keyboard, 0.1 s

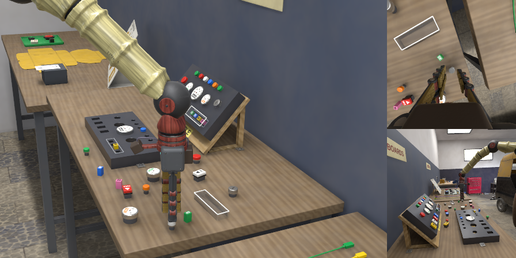R -38 629 1024, 0 100 0, 9 0 -100, 31. Camera 1545, 1 38 93, 100 -2 0

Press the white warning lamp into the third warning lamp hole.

> f5
